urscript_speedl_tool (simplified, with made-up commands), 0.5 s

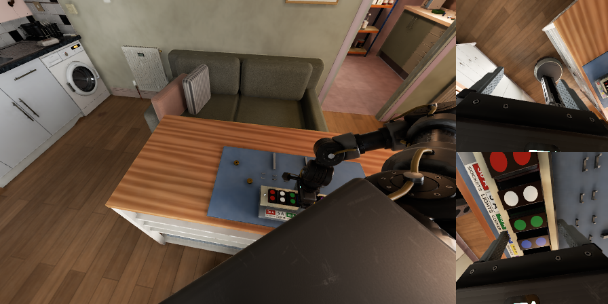R 297 676 306, 0 100 0, 17 0 99, 100. L -577 172 79, 0 100 0, 88 0 48, 110. Base. Head -29 50. Camera 740, 0 76 65, 100 0 0

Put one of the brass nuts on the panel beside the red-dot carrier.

right: speedl(in_tool([0.012, 0.009, -0.045, 0.00, 0.00, 0.00]), a=5)
right: rq_move(22)
left: speedl(in_tool([0.000, 0.000, 0.000, 0.00, 0.00, 0.00]), a=5)
left: rq_move(0)
set_base([0.000, 0.000, 0.000])
set_head([0.00, 0.00])
